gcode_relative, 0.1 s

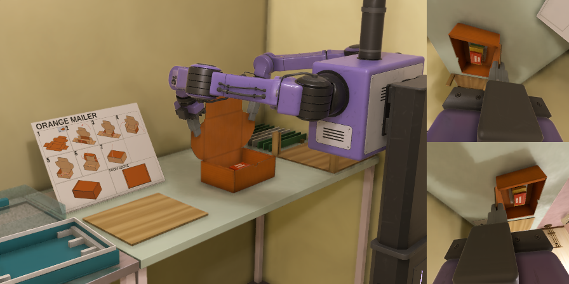R 619 -184 1014, 4 35 -94, -100 7 -1, 2. L 619 110 1014, 4 -34 -94, 100 7 1, 2. Base. Camera -733 1466 1554, 65 -70 -29, -73 -69 1

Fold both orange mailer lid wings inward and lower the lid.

T1 G91 G1 X-3.5 Y1.7 Z0.0 A0.0 B-0.1 C-4.8 S0.0
T2 G91 G1 X-4.0 Y-1.6 Z0.0 A0.0 B-0.8 C5.1 S0.0
